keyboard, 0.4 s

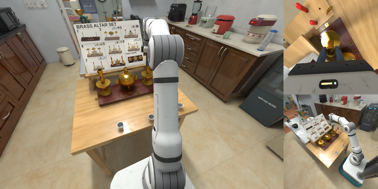R 43 358 701, 0 100 0, -18 0 -98, 29. Base. Head -23 43. Camera 550, 0 68 73, 100 0 0

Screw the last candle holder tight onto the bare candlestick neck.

> z13
